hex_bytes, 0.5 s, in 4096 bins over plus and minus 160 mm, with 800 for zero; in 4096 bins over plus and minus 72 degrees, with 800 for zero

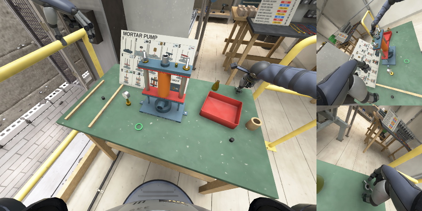R 483 485 528, 0 100 0, 60 0 80, 23, tips 15 20 124, 15 74 125, 6 43 74, -10 40 66, -21 39 60. L -279 169 435, 0 100 0, -94 0 -34, 70, tips 15 -4 125, 24 -89 125, 7 -89 125, -10 -40 66, -21 -39 59. Base. Camera 1262, 0 77 64, 100 0 0

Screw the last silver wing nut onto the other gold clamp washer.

7FB80280E800800800D8380084E8018037C080180180C7FD80080D804800800800800800800800800800450800800800800800800800800800800800800800800800800800800
